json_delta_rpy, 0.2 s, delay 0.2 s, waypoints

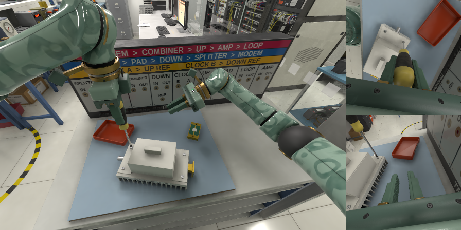R 569 -54 128, -8 88 -46, 100 10 0, 20. L 453 98 224, 0 0 -100, 100 3 0, 29. Base. Head -7 44. Camera 162 -11 491, 71 -9 -70, -12 -99 0

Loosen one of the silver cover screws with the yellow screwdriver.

{"right": {"position": {"x": -0.5, "y": 0.9, "z": 0.5}}, "left": {"position": {"x": -0.3, "y": 0.1, "z": -4.5}, "rotation": {"roll": -0.1, "pitch": 0.0, "yaw": 10.0}, "grip": 0.00}, "base": {"forward": -0.4, "left": 0.2, "turn_left": 0.0}}
